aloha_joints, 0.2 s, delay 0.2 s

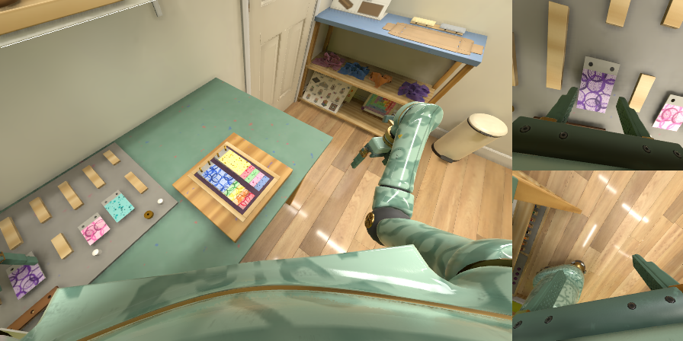R joints 29 14 26 92 113 159 82, 439 -457 16, 0 0 -100, 0 -100 0, 110. L joints 61 114 -94 113 104 -56 58, 203 576 53, 0 0 -100, 70 -71 0, 65. Torso joints 313. Base. Camera 143 -7 533, 51 -6 -86, -11 -99 0
[1.059, 1.995, -1.648, 1.967, 1.821, -0.986, 1.009, 0.59, 0.502, 0.238, 0.461, 1.609, 1.973, 2.773, 1.434, 1.00, 0.313, 0.000, 0.000, 0.000]

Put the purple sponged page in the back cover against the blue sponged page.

[1.057, 1.993, -1.654, 1.960, 1.817, -0.980, 1.004, 0.59, 0.502, 0.238, 0.461, 1.609, 1.973, 2.773, 1.434, 1.00, 0.313, 0.000, 0.000, 0.000]
